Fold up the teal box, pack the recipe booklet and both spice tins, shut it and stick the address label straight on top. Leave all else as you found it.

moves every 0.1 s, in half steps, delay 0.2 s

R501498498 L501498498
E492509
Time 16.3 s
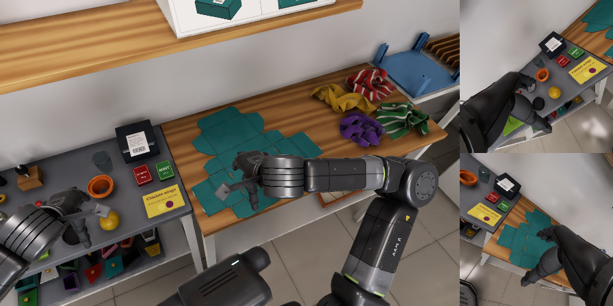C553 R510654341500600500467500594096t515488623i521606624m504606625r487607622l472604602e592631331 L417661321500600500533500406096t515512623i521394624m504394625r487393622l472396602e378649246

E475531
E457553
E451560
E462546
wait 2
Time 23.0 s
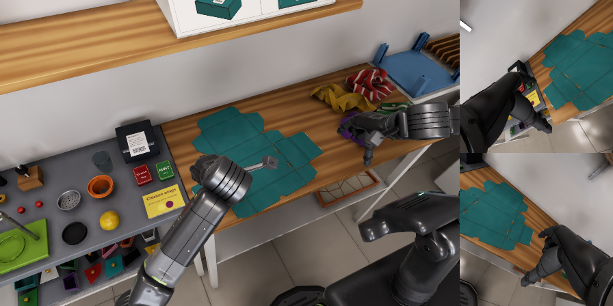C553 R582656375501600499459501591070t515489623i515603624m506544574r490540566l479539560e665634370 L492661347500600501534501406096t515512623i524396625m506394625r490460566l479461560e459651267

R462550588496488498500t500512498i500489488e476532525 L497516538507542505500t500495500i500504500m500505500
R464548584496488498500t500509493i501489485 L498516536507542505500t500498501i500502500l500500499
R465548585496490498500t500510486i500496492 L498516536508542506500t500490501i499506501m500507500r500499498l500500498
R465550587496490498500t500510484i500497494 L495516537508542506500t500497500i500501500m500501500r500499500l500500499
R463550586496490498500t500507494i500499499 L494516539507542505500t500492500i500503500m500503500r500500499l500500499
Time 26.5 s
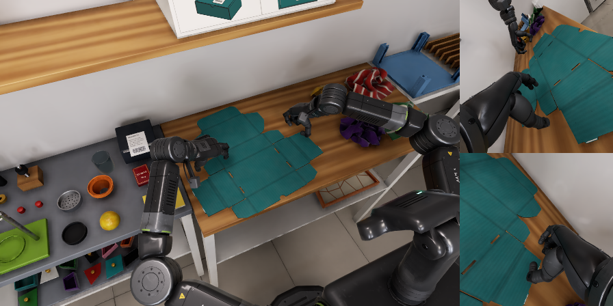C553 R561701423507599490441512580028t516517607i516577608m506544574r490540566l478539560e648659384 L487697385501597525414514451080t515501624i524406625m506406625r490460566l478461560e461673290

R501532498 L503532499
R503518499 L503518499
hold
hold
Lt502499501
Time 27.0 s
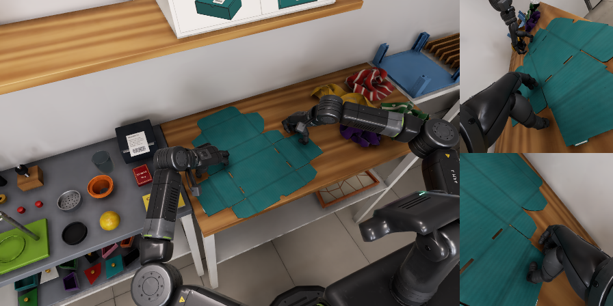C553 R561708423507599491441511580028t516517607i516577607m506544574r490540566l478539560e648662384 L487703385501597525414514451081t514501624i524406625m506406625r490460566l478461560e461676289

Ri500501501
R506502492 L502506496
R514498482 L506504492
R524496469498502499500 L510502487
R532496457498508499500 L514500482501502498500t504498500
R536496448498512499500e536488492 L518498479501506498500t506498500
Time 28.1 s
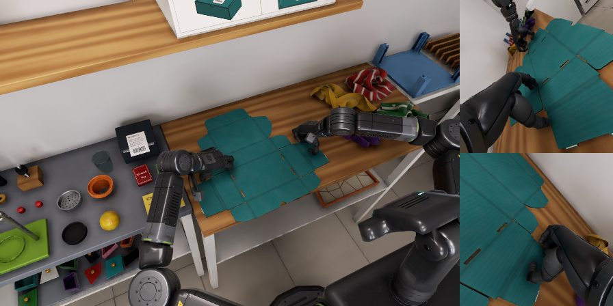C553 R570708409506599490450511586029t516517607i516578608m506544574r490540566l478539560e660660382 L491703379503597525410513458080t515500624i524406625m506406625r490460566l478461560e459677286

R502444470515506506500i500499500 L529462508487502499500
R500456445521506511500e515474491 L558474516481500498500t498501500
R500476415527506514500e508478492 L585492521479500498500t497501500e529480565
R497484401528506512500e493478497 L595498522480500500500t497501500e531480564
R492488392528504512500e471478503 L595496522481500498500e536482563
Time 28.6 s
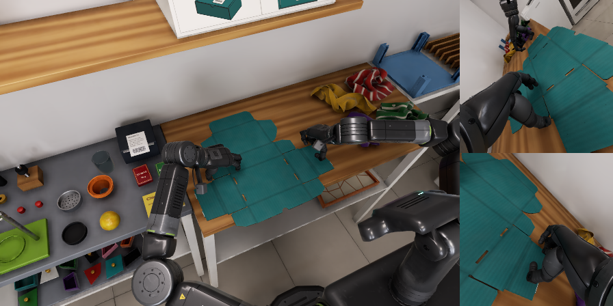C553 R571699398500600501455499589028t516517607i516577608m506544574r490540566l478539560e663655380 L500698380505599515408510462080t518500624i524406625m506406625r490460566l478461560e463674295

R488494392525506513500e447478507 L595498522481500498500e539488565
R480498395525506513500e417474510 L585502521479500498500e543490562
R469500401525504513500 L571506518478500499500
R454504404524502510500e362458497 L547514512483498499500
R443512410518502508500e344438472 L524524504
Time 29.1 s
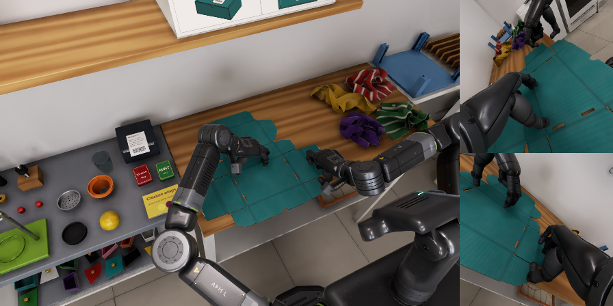C553 R568698374489597524461474588028t516517607i516577608m506544574r490540566l478539560e648649381 L522698385506600497408504461080t516501624i524406625m506406625r490460566l478461560e473670310

R433518419517500507500e344422448 L504530500498500499500
R427524427515500506500e348438434 L499532497
R441522446511500505500e382460440 L501524498500500500500
R471512472506500502500e439484465 L501518498
hold
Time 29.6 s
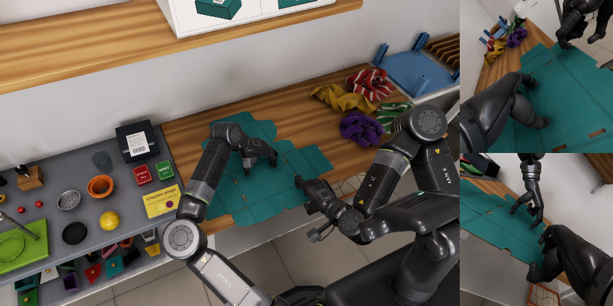C553 R553702355483590539464457583028t516517607i516577608m506544574r490540566l478539560e611635370 L527703386506599492408503460080t515501624i524406625m506406625r490460566l478461560e475672313

hold
R501498503 Lt500499501
R499502502 Lm500499501
R499518508502500501500 Lt499498501
R497536518506498502500 Lm500498501
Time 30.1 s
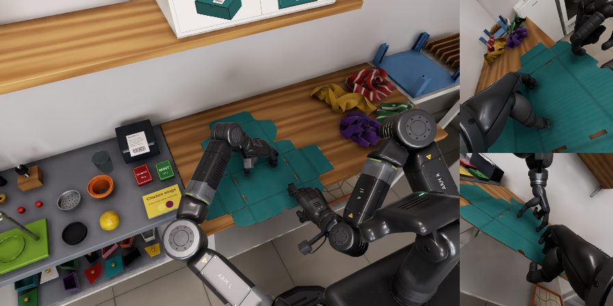C553 R550703353482590540464456582028t516517607i516577608m506544574r490540566l478539560e609634369 L527704386506600492409502460081t515502624i524406625m506407625r490460566l478461560e475672313

R490534533 Lt499498500
R486518542504498502500t500501500i500499500e513506510
R488486532 Lt499498500
R496462514500500500500t501503500i501497500
R499452502t500503499i500498499 Lm500498501
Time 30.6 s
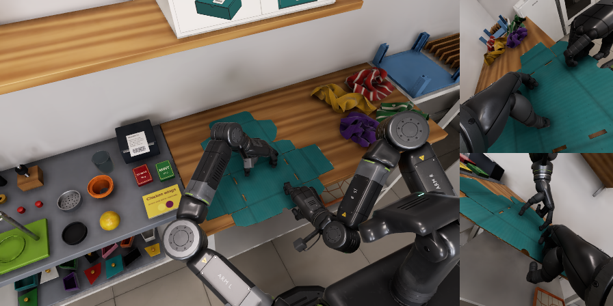C553 R548709360481588543463453581028t516517607i516576608m506544574r490540566l478539560e610637370 L527704386506600492409502460081t516501624i524406625m507406625r490460566l478461560e475672313

R498456504t501507498i501494498m500500498r500500498l501500498 Lt499497500
R496462509t501513496i501490496m500500497r500500497l501500497 Lm500497501
R494462513t501514496i502490496m500500497r500500497
R492466518t502516496i502490497m500500497r500500497l501500497e527482499
R492468525t501511497i500495499m500500497r500500497e525484498
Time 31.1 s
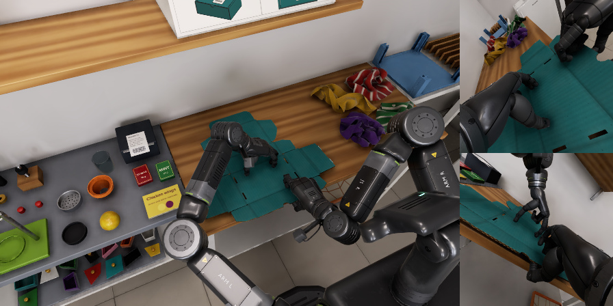C553 R547699361481589542463454581019t516521606i518568605m506544572r490540564l479539557e615632370 L527703386505600492409501459081t515502624i524406625m507406625r490460566l478461560e475671313

R487476529t501509498i500497500m500500497r500500497l501501498e523490501 Lm500497501
R487480531t501506499i500501501m500500497r500500497l500500498 Lt499496501
R486488533t501506498i500500501m500500497l500500498
R484492537t501505497i500501500m500500497r500501497l500500498
R482500542t501505497m500500497l500501498
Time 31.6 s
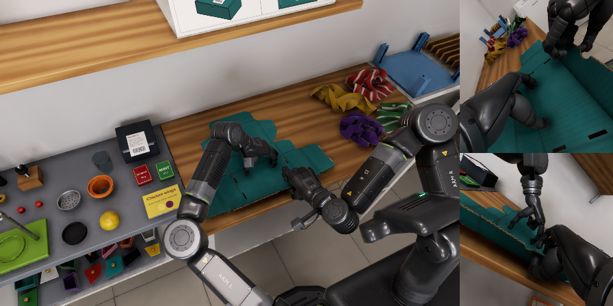C553 R545694367481589542463454581008t517529606i519561604m506544567r490540560l479539554e620630370 L527703386506600492409502459081t515501624i524406625m506406625r490460566l478461560e475672313

R481510549t500502498m500500497r500501498
R483524545t501509497i501492499m500501498r500501499l500501499e498518510
R485536535t501511496i501491499l500501499
R491540520t501511496i501492499m500501500r499502499
R495540511t500496503i499506504m500499512r500499509l501498508
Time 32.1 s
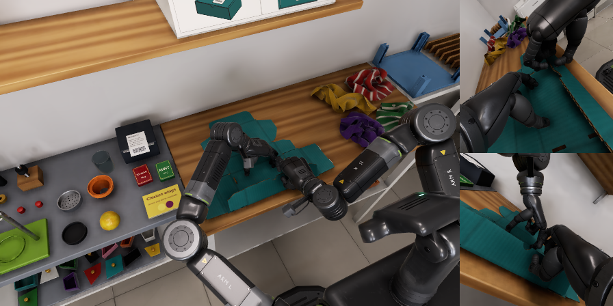C553 R541697376481589542463454581003t518534604i519558603m506544563r490541557l479541552e621634373 L527703386506600492409502459080t515501624i524406625m506405625r490460566l478461560e475672313

R501528503t499490506i498508505
R502522501498500499500t499487508i498507505
Rt499485510i499502502m500500502l500500502
Rt500484510m500500501
R502518505t500484510i500499499
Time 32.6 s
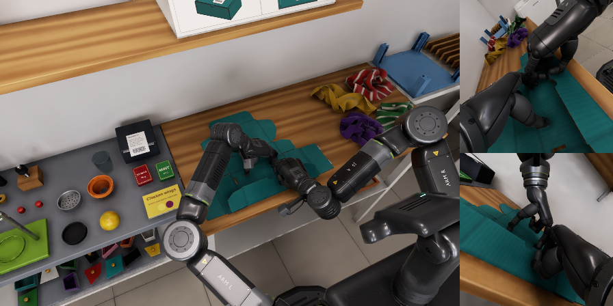C553 R539701378480588543464453580000t517540599i518563608m506543574r490540566l479539559e620637374 L527703386506600493409502459080t514500624i524406625m506405625r490460566l478461560e475672313

R502514505t501479510i500503499
R503490503t500475509i499507499
R504464500t500474508e516472489 Lm501498501
R508440486498500499500t500480505
R519428476498500499500t500486500i499506500 Lm501498501
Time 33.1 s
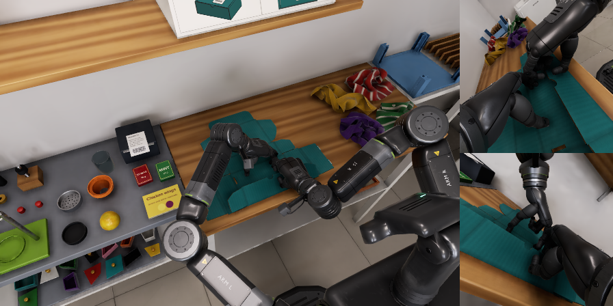C553 R540698378481589542464454581019t517521608i517567608m506543575r490540566l479539559e621635373 L527703386506600493409502459080t515500624i524406625m506405625r490460566l478461560e475672313

R545428491493500497500t498491498i499508500
R573440518487500494500t497495498e606476498
R594456545483500493500t499502498e634494503
R605470554485500494500t500511498e642510500 Lt499498500m500499500
R607480559487500494500t501512498e641526498
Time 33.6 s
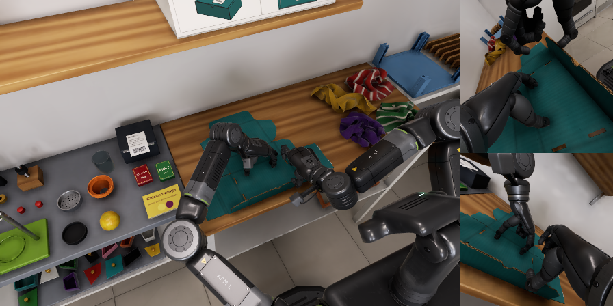C553 R549684378483592537462460584043t515502609i516577608m506543575r490540566l479539559e640628371 L526703386506600492409502459080t515500625i524406625m507405626r490460566l478461560e475672313

R602486566485500494500t501510498e632536492
R580488576482500490500e602538492
R551494589479500489500t500503499e560534498 L499514497
R503508599479498489500e503526514 L498496499498500499500
R464520604480498491500e456518527 L502478501500500500500
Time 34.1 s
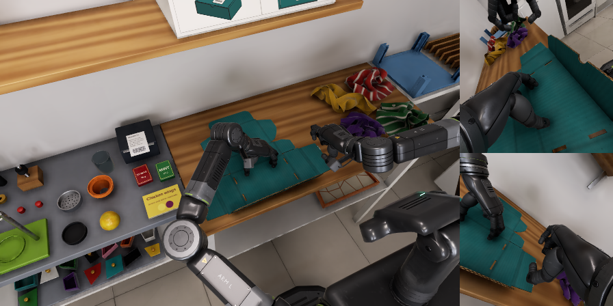C553 R573679394489596524460474588029t516516607i516577608m506543575r490540566l479539559e668636370 L527704386506600492409502459081t515502624i524406625m506406625r490460566l478461560e474672313

R440530603484498491500e427516534 L517474490513500506500
R436532599488498493500e413520534 L538478473526500511500t500501500m500501500
R433536595488498493500e410528533 L554490456532500512500t501502500
R431540590489498495500e402534530 L560496452530500511500
R427546584487498494500e391536525 L559498454530500511500
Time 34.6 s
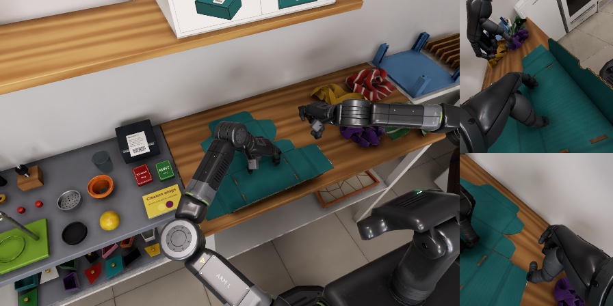C553 R564686419496600508457491590028t516517607i516577608m506543575r490540566l479539559e652640377 L531700384501600502409502459079t514499625i524406625m507405626r490460566l478461560e471669308

R423550578487498494500 L555502458530500511500
R417546560491498496500 L536510472523500508500
R416546542495500496500 L517520486513500506500
R418552528495500496500 L504528495506500502500
R431560518493500495500 L501530498
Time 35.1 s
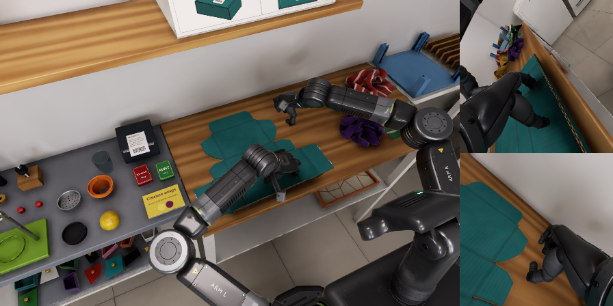C553 R546696437501600497456503590028t516517607i516577608m506543575r490540566l479539559e625650381 L543701376493597525409503460080t515500625i524406625m507405626r490460566l478461560e468668304

R457556508 L501522498
R483542499
R497524497
R501510498
Lt503499500
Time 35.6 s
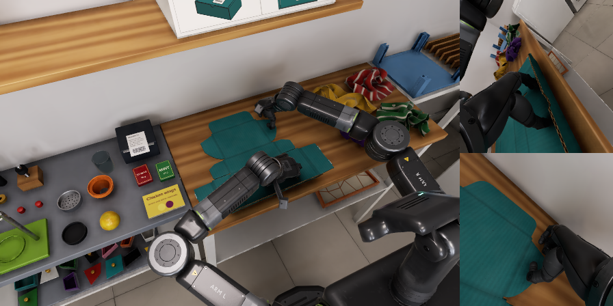C553 R535708440504600494456507589028t516517607i516577608m506543575r490540566l479539559e611659379 L543703376491596527409503460081t513501624i523406625m507405626r490460566l478461560e468669304

Li501500500
hold
R500502496 L499518497t504498501 B501500500
R502502490i500500501 L501518492 B504500500
R507502483 L504518486i502500500 B508500500
R509502480e523484503 L506518481t505498501 B511500500
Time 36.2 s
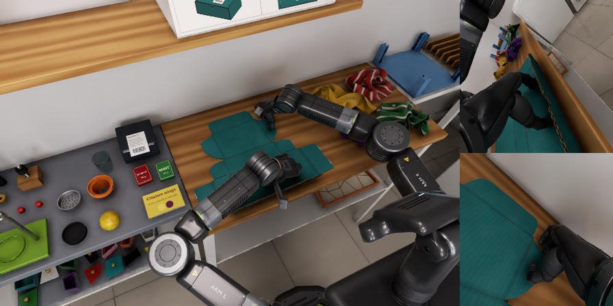C553 R535708440503600494456506589028t516517606i516577607m506543575r490540566l479539559e611659380 L543703376491596527409503460081t513501624i523406625m507405626r490460566l478461560e468669304

R510502478 L506518481 B511500500
R509502480 L503518482t505498501 B509500500
R506502485i499502501 L502520486 B506500500
R504502491 Lt504498500
Ri500503501 Lt503499500i500501500
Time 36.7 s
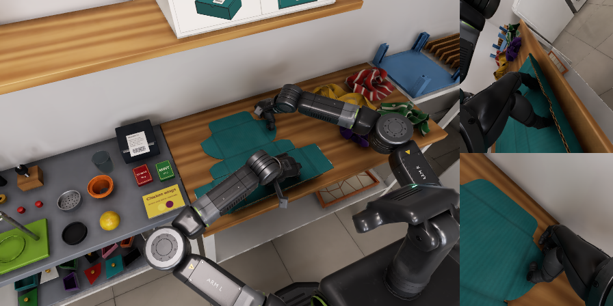C553 R535708441503600494456506589027t516517606i516576607m506543575r490540566l479539559e615656385 L543703376491596527409503460081t515501625i525405625m507405626r490460566l478461560e465668307

Rt501499500 Lt501496501i500503501m500502500r500500499
Ri500502502 Lt501493501i500505501m500504500r500500497l501500497
Ri499502502 Lt501494501i500504501m500503500
Lr500500497
Rt499500500 Lt502495501r500500497l500500498
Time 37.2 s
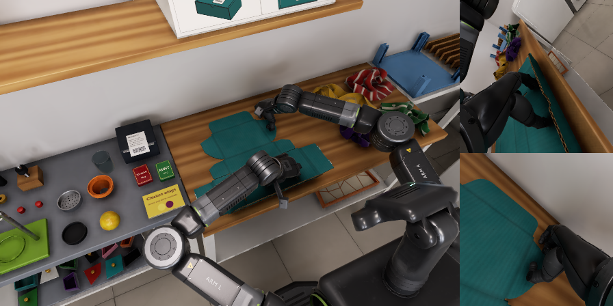C553 R535708440503600494456506589028t516517607i516577607m506543575r490540566l479539559e615656386 L543703376491596527409503460079t513501625i523405625m506408626r490460564l479461558e465668307

Lt502496500i501503500l500499498
Lt502497500r500499498
L497518501m500499499
Li501502501m500499500r500499500
R502500496500500500500 L500502500500500500500t502497501r500500501l500500501
R504500486 L497512503t502498500m500499500r500500502l500500502
R506500481498500499500 L496520505498502499500
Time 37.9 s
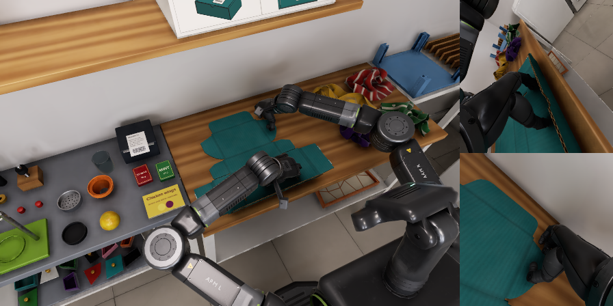C553 R535708440503600495456506589028t516517607i516577608m506543575r490540566l479539559e615656386 L543703376491596527409503459079t513500624i523405625m506407625r490459561l479460555e465668307

R506494481496498498500 L497522503498502499500t501499500i500501500m500499500r500500502
R504488491494500498500i500499500 Ll501501501
R502476496493500497500 Lr500501502
R500464496493500497500i500497499 Ll500500501
R502450490491500496500 Ll500500501
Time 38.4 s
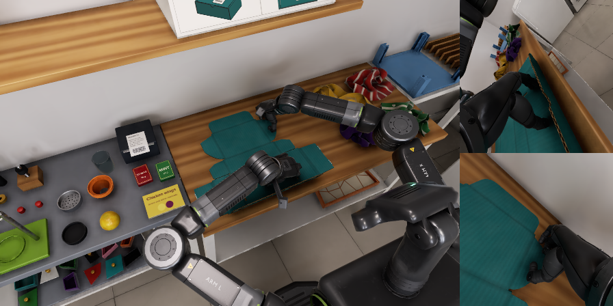C553 R536706438504600492456509589030t516517607i515580609m506543575r490540566l479539559e616654385 L543703376492596527408503460081t514501624i524405626m506406625r490459564l479461557e465669307

R505442485490500493500i501496498
R508434477488498493500i501494498
R511434470490498493500i501493498
R517436461489498495500i501490498e505462489
R513450469491500496500i502489497
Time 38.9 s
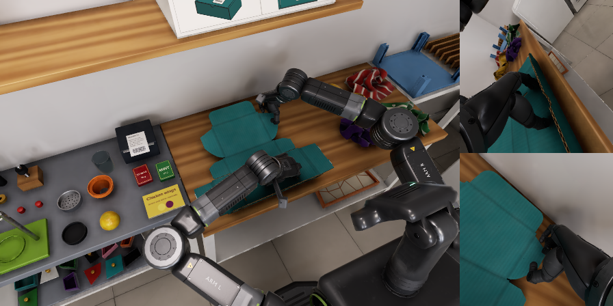C553 R537692434508598484456518588032t516517607i515584609m506543575r490540566l479539559e613649383 L543703376492596527408503460081t515501624i524405625m506406625r490460565l479461558e465669307

R495486507i502486497
R475524548500500500500i502487497
R471556562504500502500i500497500
R479572550506500502500i499504502
R487584529506500502500i499506502
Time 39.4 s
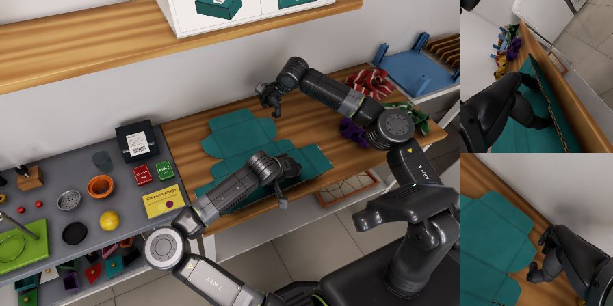C553 R535691438509598481457521588025t516517607i517571605m506543575r490540566l479539559e604651380 L543703376492596527408503460080t514501624i524405625m506406625r490460565l479461558e465669307

R493582517506500502500
R499554508
hold
R500502500502500501500
hold
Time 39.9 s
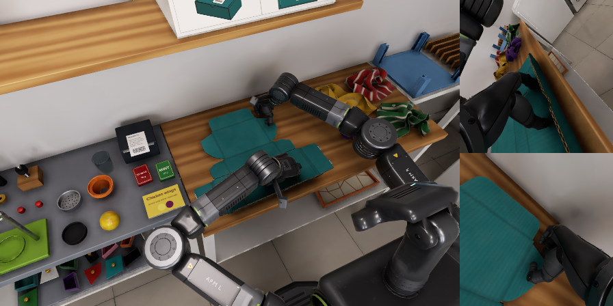C553 R533706443508598484456518588028t516517607i516577607m506543575r490540566l479539559e603659382 L543703376492596527408503460081t514501624i524405625m506406625r490460565l479461558e465669307

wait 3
R502498501
R501500503
R501500503
hold
hold
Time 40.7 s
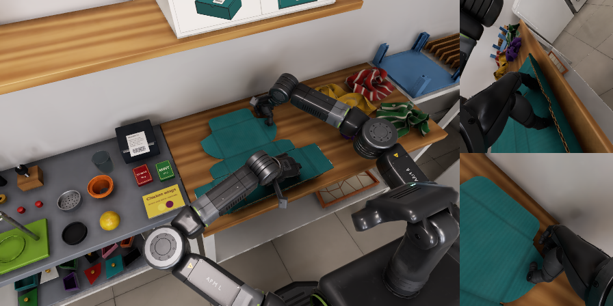C553 R533706443508598484456517588028t516517607i516577607m506543575r490540566l479539559e603659382 L543703376491596527408503460080t514501624i524405625m506406625r490460565l479461558e465669307

R511504481e532484512
R518508462
R525494458
R517470466502500501500t500501500i500499500
R511448474i500499500
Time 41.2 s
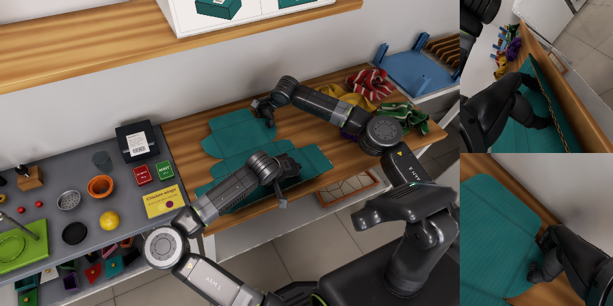C553 R535707438508599485456517588028t516517607i516577607m506543575r490540566l479539559e612656385 L543703376491596527408503460080t514501624i524405625m506406625r490460565l479461558e465669307

R509438480504500502500t501502500i501497500
R510436478503500503500m500500499
R511438474505500504500t501505499i501494498m500500497r500500498l500501498e527460494
R512444472507498503500t500508498i501490497m500500497r500500497l500500497
R513454471507498503500t500508498m500500497l501500497
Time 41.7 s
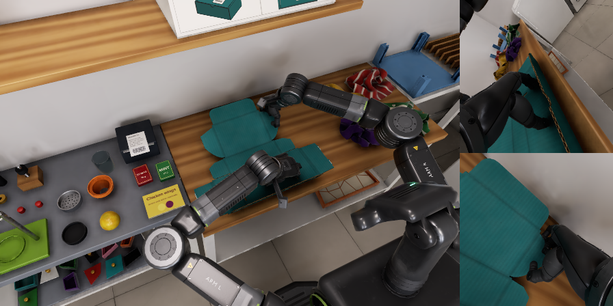C553 R538695433506599487456514589027t516519607i516577608m506543574r490540566l479539559e619647384 L543703376492596527408503460081t514501624i524405625m506406625r490460565l479461558e465669307

R513462471509500504500t500507499i501490497m500500497r500500497l501501497
R513468469509500504500t500502500i501493497m500500497r500500497l501501498
R513472469509500504500t500502500i501492497m500500497l500500498
R513478469507498505500t500499500i501495498m500500497r500500497l500500498
R511480470507500505500t501501500i501494498m500500497l500500498
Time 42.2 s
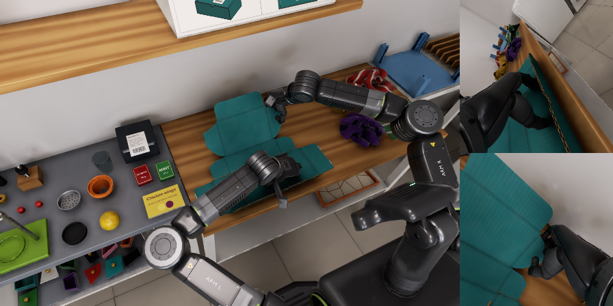C553 R541684426503600495456506589015t516528605i517572607m506543568r491540561l479540555e627640383 L543703376492596527408503460081t514501624i524405625m506406625r490460565l479461558e465669307

R510484472507500503500t500499500i500497498m500500497r499501497l500501498
R506488481506500502500t500501500i500496498m500501498r499501497l500501498
Rt500501499i501496498
R498498499502498501500t501506498i502489497m500502499r500501498l500501499
Rt501509498
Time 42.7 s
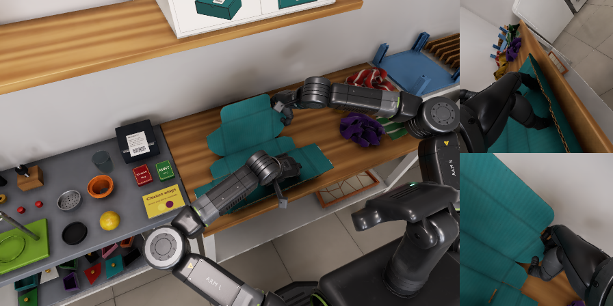C553 R543680421500600501456499590013t517528605i517569606m507544563r490541557l479541552e632637382 L543703376492596527408503460081t514501624i524405625m506406625r490460565l479461558e465669307

R497498501502500501500i501490498r500502499e502494496
R497498501502500501500t501506499i501493499
R497498501504500502500t501505499i501494499
R499498497t501505499i501494499
R510486478506500502500t500505499i501494498
